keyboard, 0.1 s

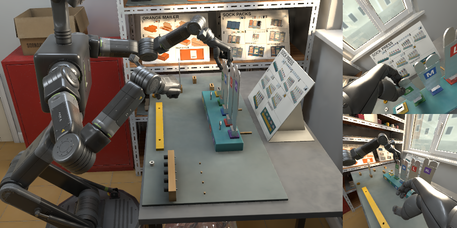R -48 545 1137, -16 82 55, 84 -18 51, 28, tips 15 25 125, 23 69 126, 6 68 126, -10 40 66, -22 39 59. L 213 572 1459, 7 99 -12, -100 7 1, 5, tips 15 -37 125, 23 -58 125, 6 -57 126, -9 -41 60, -20 -39 54. Base. Camera 807, -2 48 87, 100 4 0

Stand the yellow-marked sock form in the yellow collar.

L> r3 z21 thumb 0 5 -1 index 0 -5 0 middle 0 -5 -1
